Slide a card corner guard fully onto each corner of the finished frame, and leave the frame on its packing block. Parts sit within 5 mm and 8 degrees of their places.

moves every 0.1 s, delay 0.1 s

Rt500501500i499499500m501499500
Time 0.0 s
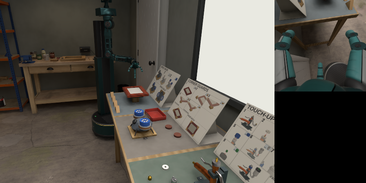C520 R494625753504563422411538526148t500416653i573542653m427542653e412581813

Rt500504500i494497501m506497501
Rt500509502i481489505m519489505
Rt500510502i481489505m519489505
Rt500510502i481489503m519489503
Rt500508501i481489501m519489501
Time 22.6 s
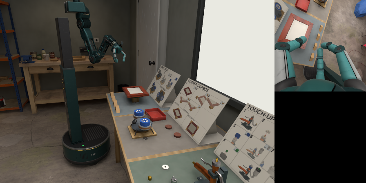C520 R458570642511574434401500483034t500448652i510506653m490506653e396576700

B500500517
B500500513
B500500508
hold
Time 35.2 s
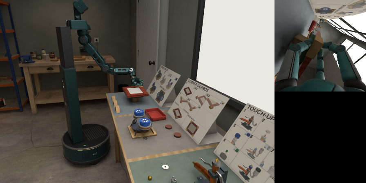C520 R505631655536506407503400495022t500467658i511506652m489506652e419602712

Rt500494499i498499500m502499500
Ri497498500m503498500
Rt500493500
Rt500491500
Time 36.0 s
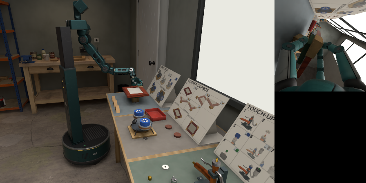C520 R505630654536505407503400496032t500449657i510506653m490506653e419602711

hold
R500497500
R500494501
R500494502t500493499i501501500m499500499
R499497504t500497498
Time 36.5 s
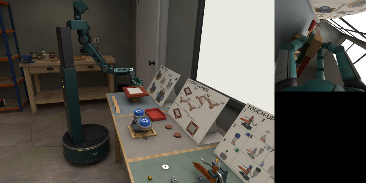C520 R505629654536506407503400495033t500448657i509505652m490506653e419602712

R495499511t500497498
R491499519t500497498
R485499523502502498500t500500498
R478500521504504495500
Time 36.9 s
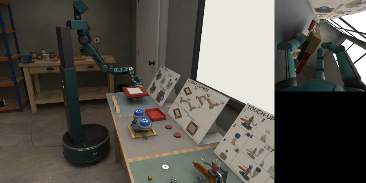C520 R502628660536506407503400495038t500443654i511506652m489506652e415605714

R471501512506506492500t500504499
R466502502509507491500t500504499
R464502493511508489500t500503499
R464502489511509488500
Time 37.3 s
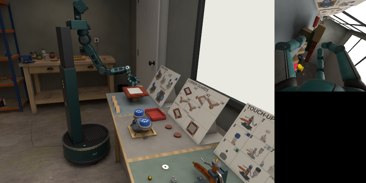C520 R490629664529513405491402484035t500447653i511506652m489506652e404610715

R465502488511510488500
R466502488512510488500
R468502488512510488500
R470502487512510488500
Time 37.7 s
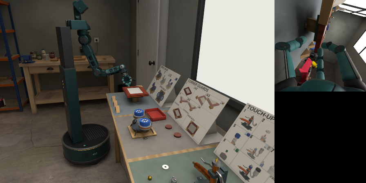C520 R474631659519526405469410469035t500448652i511506652m489506652e393614713

R472502486512510488500
R473502485512510488500
R475502485511510488500
R476502485511510488500
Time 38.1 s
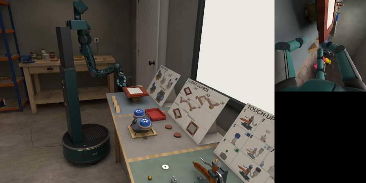C520 R463632654512538408452422461035t500448652i511506652m489506652e385616711

R477503485512510488500
R479503484512509488500
R481502483511509487500
R482502483511510488500
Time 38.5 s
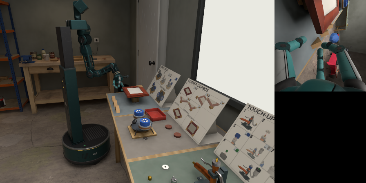C520 R453633647508553416431441457035t500448652i511506652m489506652e380617711

R484502483512510488500
R486502482512509488500
R487502481512509488500
R488502481512509488500
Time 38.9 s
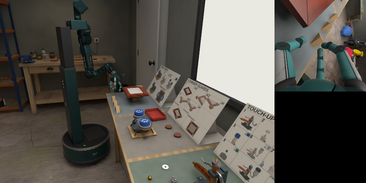C520 R447634640507564424419459458035t500448652i511506652m489506652e378617709

R490502480512510488500
R491502480512510488500
R493502480511509488500
R494504480511509488500
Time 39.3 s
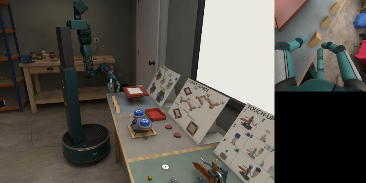C520 R443636633510575435408482465035t500448652i511506652m489506652e379616706

R496506482510508490500
R497507486508506492500
R498508492505504495500
R499507496
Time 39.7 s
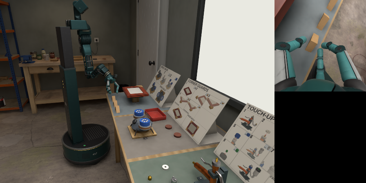C520 R442638626514582444404499474035t500448652i511506652m489506652e380616702

hold
R500501500500500500500
R500500500
hold
R500501500
R500505500
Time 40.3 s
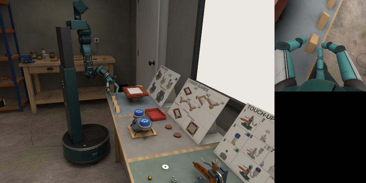C520 R442640626514582445403500475035t500448652i511506652m489506652e380616702

R500511500
R501517500
R501521500
R502520501
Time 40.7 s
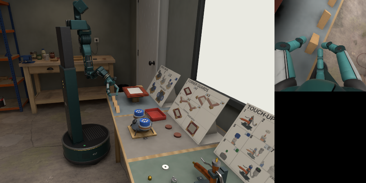C520 R442645625514582445403500475035t500448652i511506652m489506652e379616704

R502516501
R503510501
R502505501
hold
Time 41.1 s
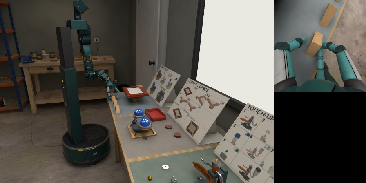C520 R443651626514582445403500475035t500448652i511506652m489506652e378616705

R501500500
hold
hold
Rt500509500
Rt500504502
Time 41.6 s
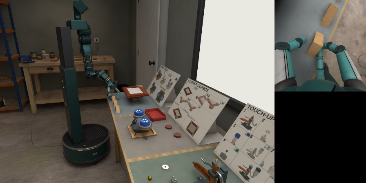C520 R443651626514582445403500475034t500450652i511506652m489506652e378616705

Rt500503502
Rt500503502
Rt500504502
hold
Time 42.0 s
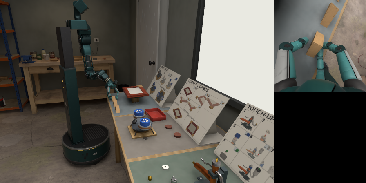C520 R443651626514582445403500475029t500456655i511506652m489506652e378616704

Rt500504502
Rt500504502
Rt500505501
Rt500507500
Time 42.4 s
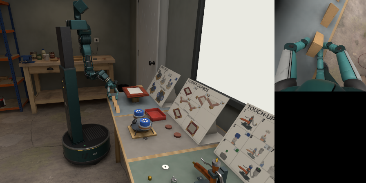C520 R443651626514582445403500475026t500461657i511506652m489506652e378616704

Rt500508500
Rt500508500
Rt500508500
R499497500t500509499i499499500
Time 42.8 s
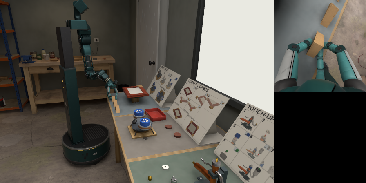C520 R443651626514582445403500475023t500466658i511506653m489506652e378616704

R499494500t500509498m501499500
R499489500499499500500i498499499m502499500
R500485501497497500500i497498499
R499484502494494501500i496498498m503498499
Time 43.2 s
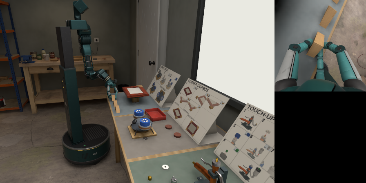C520 R443647626516581443404500473023t500467658i511506653m489506653e378616705

R497488504491492501500
R496492505488489501500
R495496505487488502500
R496497505486487502500
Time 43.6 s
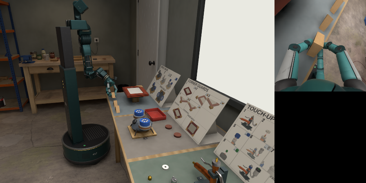C520 R442643628523572434409492460022t500467658i511506653m489506653e375617709

R497497505486487502500
R497498505486487502500
R497498505486487502500
R497497505486487502500
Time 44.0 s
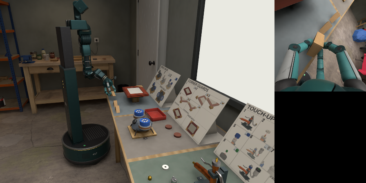C520 R441641629534559426418480446022t500467658i511506653m489506653e370617715

R498497505486487502500
R498498505485486502500
R499498505486487502500
R499498506486487502500
